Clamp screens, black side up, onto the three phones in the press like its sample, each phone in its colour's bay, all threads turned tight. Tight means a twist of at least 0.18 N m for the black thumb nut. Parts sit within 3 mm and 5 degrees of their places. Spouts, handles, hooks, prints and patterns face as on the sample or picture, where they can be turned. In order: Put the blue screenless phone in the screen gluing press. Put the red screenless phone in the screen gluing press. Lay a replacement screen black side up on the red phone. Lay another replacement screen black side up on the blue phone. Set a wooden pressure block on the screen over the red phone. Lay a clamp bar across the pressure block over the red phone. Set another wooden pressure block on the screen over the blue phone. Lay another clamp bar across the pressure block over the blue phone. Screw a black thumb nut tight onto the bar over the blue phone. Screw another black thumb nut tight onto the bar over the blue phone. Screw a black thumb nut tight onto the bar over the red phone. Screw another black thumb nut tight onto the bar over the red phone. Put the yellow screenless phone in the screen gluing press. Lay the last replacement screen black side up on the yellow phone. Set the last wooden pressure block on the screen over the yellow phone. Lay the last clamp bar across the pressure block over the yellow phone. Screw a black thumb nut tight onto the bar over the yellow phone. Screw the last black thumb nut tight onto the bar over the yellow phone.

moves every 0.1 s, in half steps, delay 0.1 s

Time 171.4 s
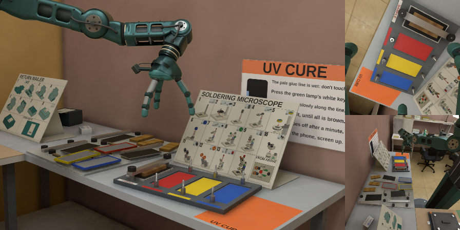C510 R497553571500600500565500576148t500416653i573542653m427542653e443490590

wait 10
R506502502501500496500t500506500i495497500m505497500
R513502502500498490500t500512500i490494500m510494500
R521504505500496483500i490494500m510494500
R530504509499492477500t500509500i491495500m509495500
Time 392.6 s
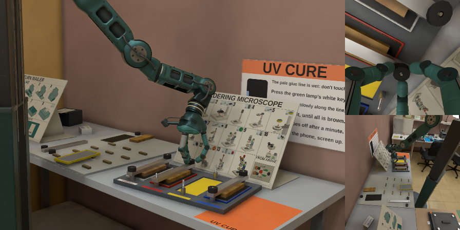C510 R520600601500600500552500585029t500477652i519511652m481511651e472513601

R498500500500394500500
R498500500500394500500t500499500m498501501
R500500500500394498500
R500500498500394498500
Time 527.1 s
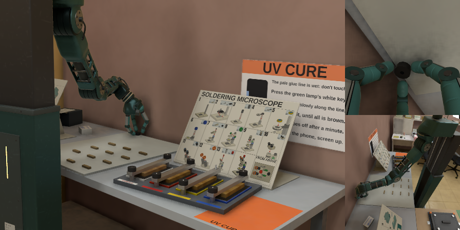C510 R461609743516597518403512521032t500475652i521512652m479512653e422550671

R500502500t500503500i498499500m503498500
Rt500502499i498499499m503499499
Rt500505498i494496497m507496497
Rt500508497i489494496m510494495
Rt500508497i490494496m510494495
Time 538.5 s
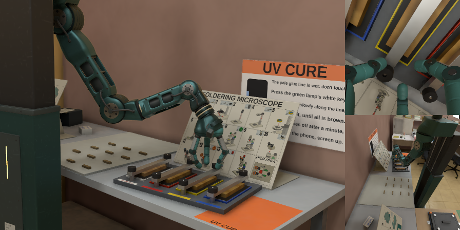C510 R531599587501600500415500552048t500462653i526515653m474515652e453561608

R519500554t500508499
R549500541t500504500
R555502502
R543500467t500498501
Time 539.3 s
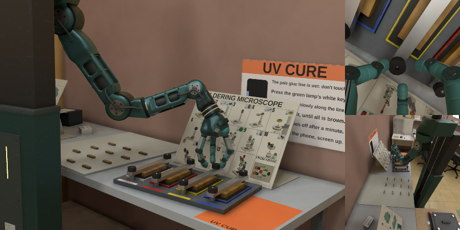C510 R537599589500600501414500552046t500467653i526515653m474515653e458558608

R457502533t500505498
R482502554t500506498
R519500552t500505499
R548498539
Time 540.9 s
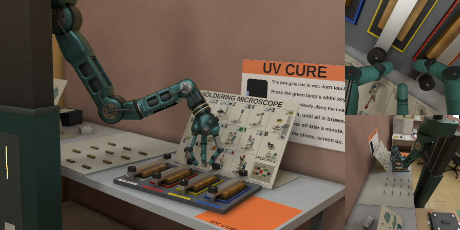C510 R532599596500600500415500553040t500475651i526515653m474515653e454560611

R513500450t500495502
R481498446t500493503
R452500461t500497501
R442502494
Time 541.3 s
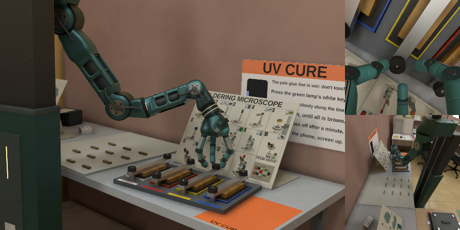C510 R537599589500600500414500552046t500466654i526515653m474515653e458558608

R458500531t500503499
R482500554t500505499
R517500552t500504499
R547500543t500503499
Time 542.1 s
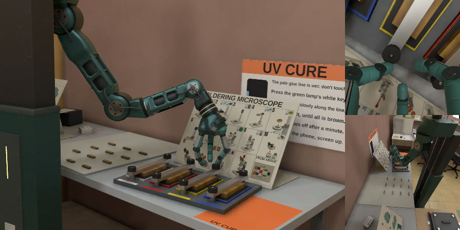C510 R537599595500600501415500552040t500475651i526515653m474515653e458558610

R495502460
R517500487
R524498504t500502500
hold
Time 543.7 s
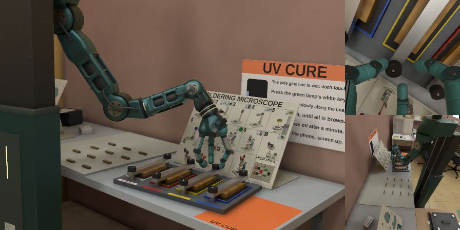C510 R535599588501600500415501552047t500465654i526515653m474515653e457559607

R470502543t500509498
R501502553t500508498
R536500549t500505499
R551500519t500503499
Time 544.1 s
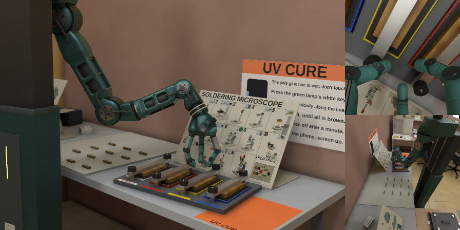C510 R528599593500600500415500553043t500471652i526515653m474515653e451562610

R548502482t500499500
R524500458t500497501
R495498446t500494502
R487500451t500498501i497498499m502499499
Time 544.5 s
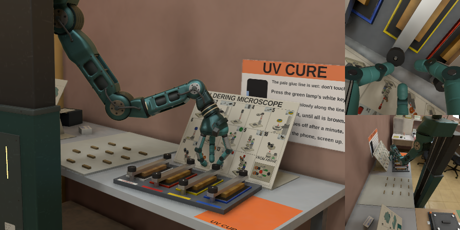C510 R538599594500600501414500552040t500475651i526515653m474515653e459557609

R505508472t500506499i493496498m507496498
R521506494t500509498i492495497m508496497
R518502503t500507498i493496497m507496498
Rt500498501i503502501m497502501
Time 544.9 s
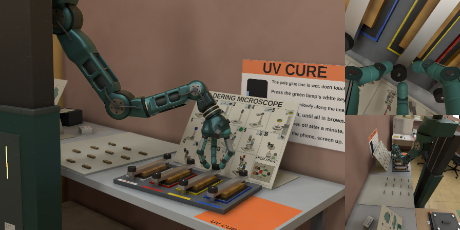C510 R539600587500600501415500552032t500475651i521512651m479512651e460556607

R500498502m495503502
hold
Rm498501501
Rt500502500i499499500m501499500
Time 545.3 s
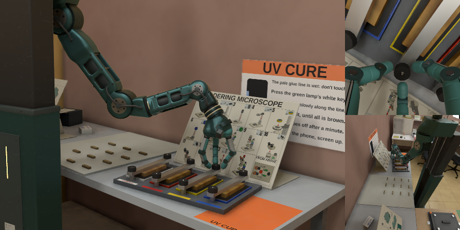C510 R540599587500600500415500552037t500473652i523513652m476514652e461556607

R500504500500502500500t500508500i493496500m507496500
R500506500500506500500t500502499i498499499m502499499
R500504500500506500500t500509496i489493495m512493495
R500500500500512500500t500503500i498499500m502499500
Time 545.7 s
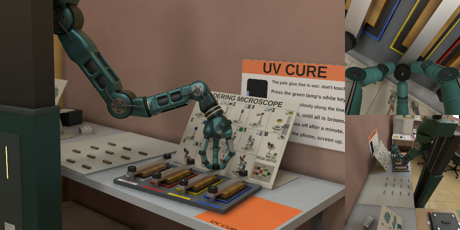C510 R540600587500600501416500554028t500478652i520511652m480511652e461556607

R500500500500546500500t500502501
R500500502500584500500t500504499i494497498m506496498
R500500502500604502500t500513493i482490490m518490490
R500500502500606502500t500521488i474485482m526485482
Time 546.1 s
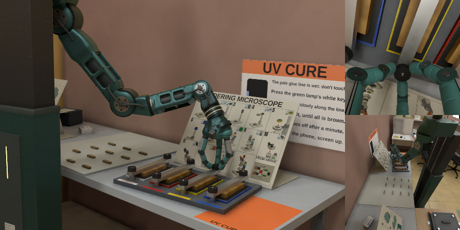C510 R540600587500600501436500577025t500479652i518510652m482510652e464554609

R500498500500606500500i476486483m524486483
R500498500498606500500t500519489i477487484m524486484
R500498500498602500500i477487485
R500496500500594500500t500517491i479488487m521487486
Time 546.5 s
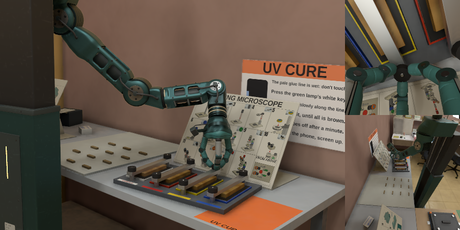C510 R540601587500600500516500599021t500481651i516509650m484509650e478539610

R500496500500566500500t500508497i490494495m510494495
R500496500500528500500t500500501i500500501m500500501
R498496500500502500500t500499500i501500500m499501500
R498498500500494500500t500499499i501501499
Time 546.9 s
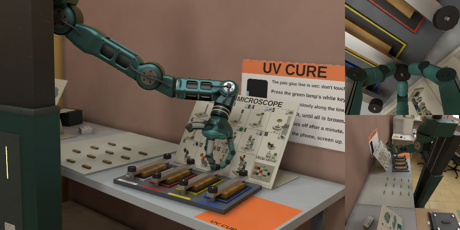C510 R540600587500600500551500586023t500480652i517510651m483510651e484531609

R500500500500492500500t500499499m499500499
R500500500500490500500
R500500500500464500500
R500502500502428500500
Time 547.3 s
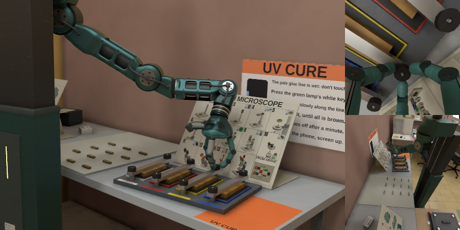C510 R540600587500600500547500588027t500478651i518511650m481511651e483533609

R498502500500402500500
R498500500500392500500
R498500500500388500500
R500500500500388500500t500498501i504502502m497502501
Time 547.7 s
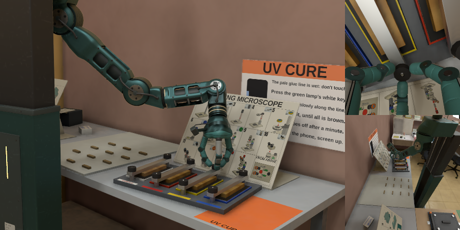C510 R540600588500600501487499599027t500478651i519511650m481511651e472546610

R498500500500388498500t500497501i500500502m501499501
R498500500500390498500i504502502m501499502
R498500498498418498500
Rm503498500
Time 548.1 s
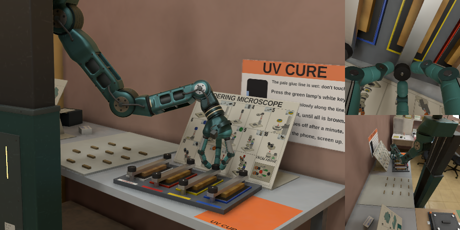C510 R540600588500600501420499560030t500475652i520512652m481511652e462555607

R500500500500522500500i498499499m502499499
R500500500502574502500t500510496i486492494m513493493
R500500500500604500500t500518492i476486487m523487486
R502500498498614500500t500522489i473484483m527484481
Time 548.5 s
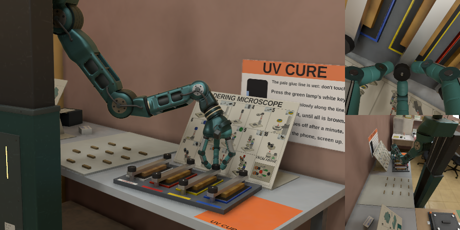C510 R540600588500600501431499572024t500478651i517510650m484509652e464553609

R502498498498616500500i477487485
R500498498500616500500t500519491i478487486
R500498498500610500500
R500498498500602502500t500515493i481489489m522487486
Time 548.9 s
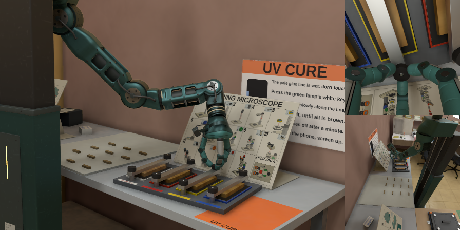C510 R540600588501600501495499600021t500479651i515509650m484509651e473546610

R498498498500586502500t500518491i478487486m525485483
R498496498500552500500
Rm526485482
Ri477487485
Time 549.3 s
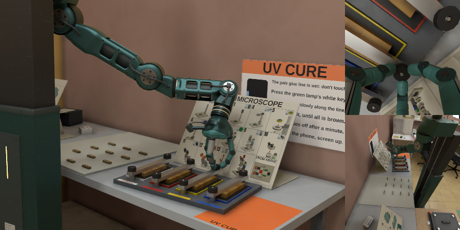C510 R540600588500600499551500586021t500480651i516509650m485509651e484531609

hold
Rt500512495i484491492m517490490
Rt500503499i496498498m504497498
Rt500499500i501500500m499500500
Rt500499500i501501500
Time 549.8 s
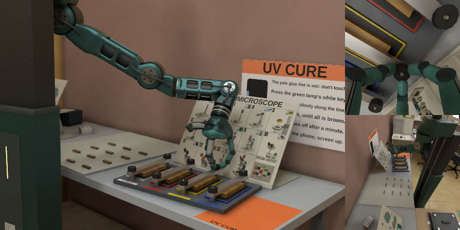C510 R540600588500600499552500586022t500479651i516509651m484509651e484531609

Rt500498500m500500499
hold
Rt500500499
Rt500501500
Ri499499499
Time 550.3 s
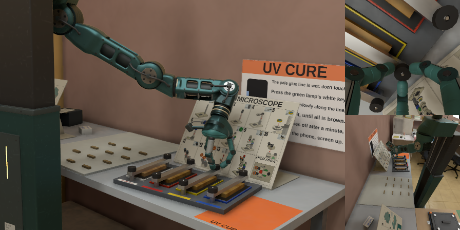C510 R540600587500600500552500585026t500478651i518511651m482510651e484531608

Rt500501500
hold
R500500500500490500500i499499499
R500500500500458500500m502499500
R500500500500428500500
R498500500500414500500i498499499
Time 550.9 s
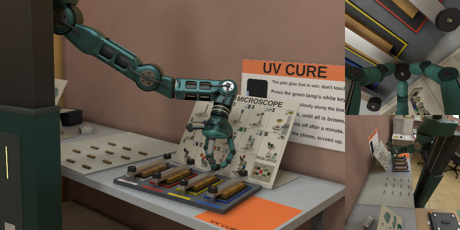C510 R540600587500600500541500591026t500478651i519511651m482510651e482534609

R498500500500410500500t500502500i496498499m505497498
R498500500500410500500t500510496i486492494m515491492
R498500500500422500500t500518491i477487486m525486484
R498500498500456500500t500519490i476486485m525485483
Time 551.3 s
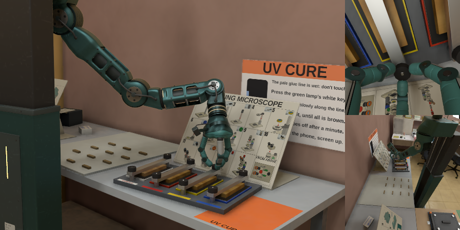C510 R540600588500600501480499598024t500479651i517510650m483510651e471548610

R498500498500498500500t500519490
R498500498500542500500
R500502498500570500500t500518491i478487486
R500502498500584500500
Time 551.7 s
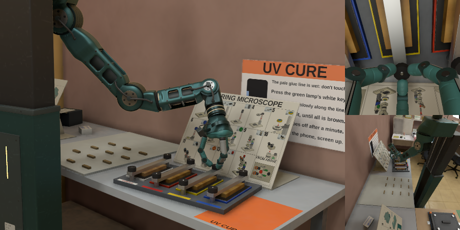C510 R540600588500600500473500596021t500480650i516509650m485509651e470549610

R498504498500588500500
R496510497500588502500t500511495i480489488m519489487
R496510497500578502500t500512494i480488487m520488486
R496510497500548502500
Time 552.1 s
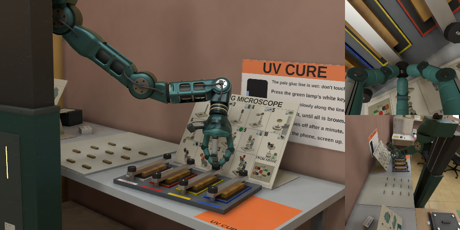C510 R540599588502600500531499595014t500485648i514508649m488507649e480537610

R496510499500520502500
hold
hold
R502502500500500500500
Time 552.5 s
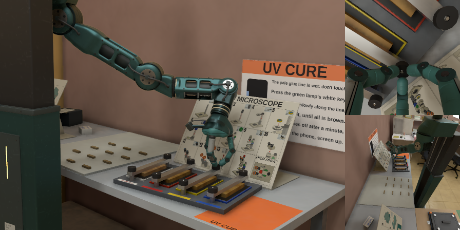C510 R540599587501600499549500587014t500485648i514508649m488507649e483532609

hold
hold
hold
R502500500500500500500
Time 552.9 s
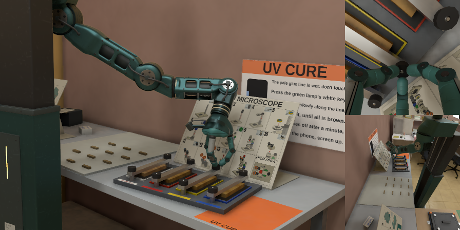C510 R540599587501600500548500588014t500485648i514508649m488507649e483532609

hold
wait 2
R500500500500500500500
hold
hold
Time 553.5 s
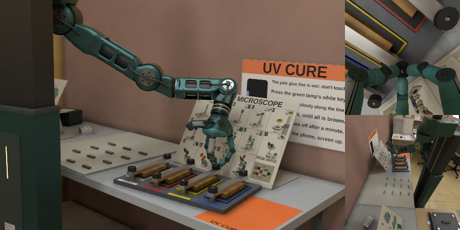C510 R540599587501600500547500588014t500485648i514508649m488507649e483532609

hold
Rt500512493
R498504500500502500500t500509495i482490489m517490488
R496508499500504502500t500500499i493496496m506497496
R496508499502506502500t500490503i505503502m493504502
R496506499t500487504i509505503m489507503
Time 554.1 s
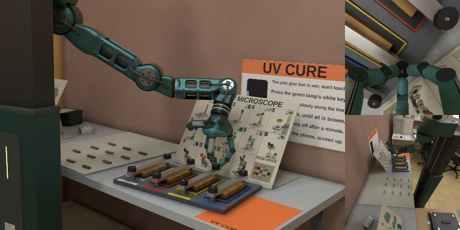C510 R540599587501600500548500588014t500485648i514508649m488507649e483532609

R496498499500504500500t500485505i511507504m487508504
R496486499500500500500t500487504i509505503m491505502
R500470500500490500500t500497501i503502501m497502501
R498462500500478500500t500498500i503502500m497501500
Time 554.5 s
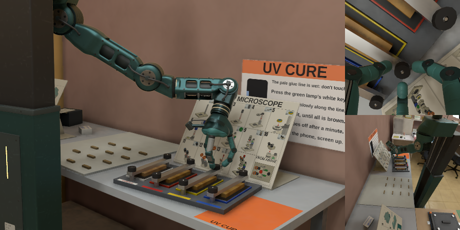C510 R540598587501600500550500587040t500471653i524514652m476514652e483533609

R496456501500464500500t500495499i506504500m493504500
R489452502500454500500t500489500i511506500m489507500
R483450505500448500500t500484500i514508500m485508500
R472452507500446500500t500482500i516509500m484509500
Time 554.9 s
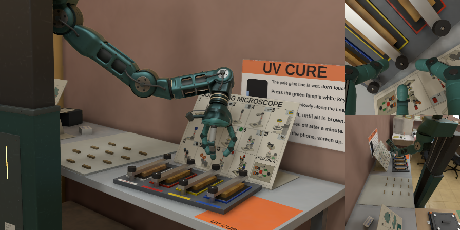C510 R539589587501600500528499596053t500465653i530517653m470517653e478539610

R460464509500446500500t500482500i517510500m484509500
R452476510498446500500m488507500
R445486510500444502500
R445488512500444502500
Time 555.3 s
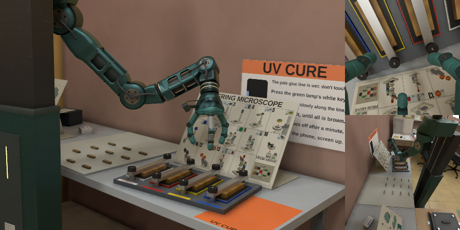C510 R530581589501600500485500599097t500443653i549528653m451528653e466552611

R449482511500446500500
R455476510500450500500
R466472506500456500500
R479472504500466502500
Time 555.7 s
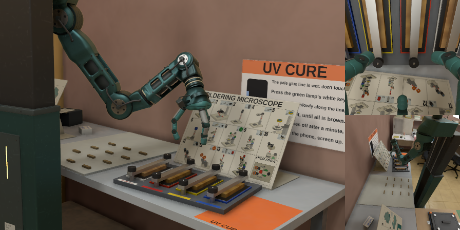C510 R520577592501600500450500586100t500442653i551529653m450529653e457558611

R489478502500476502500
R494484501502484500500
R496492499502492500500
hold
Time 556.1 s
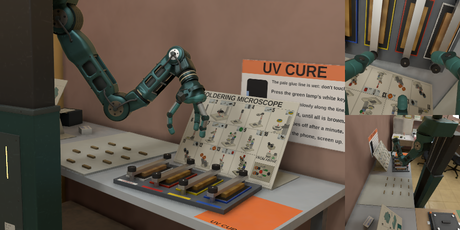C510 R518573592500600500437500578100t500442653i551529653m449529653e457559611

hold
hold
hold
hold
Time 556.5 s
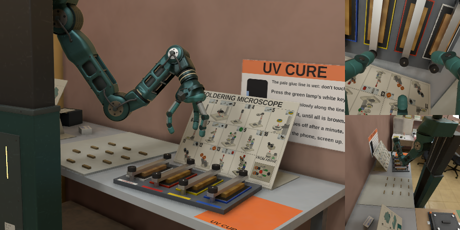C510 R518573592500600501436500577100t500442653i551529653m449529653e457559610

hold
hold
hold
hold
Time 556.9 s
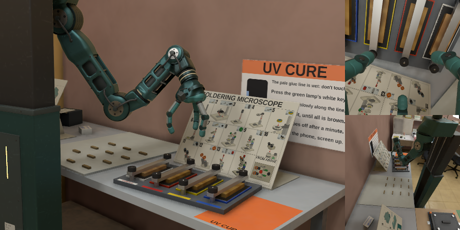C510 R518573592500600501436500577100t500442653i551529653m449529653e457559610

done
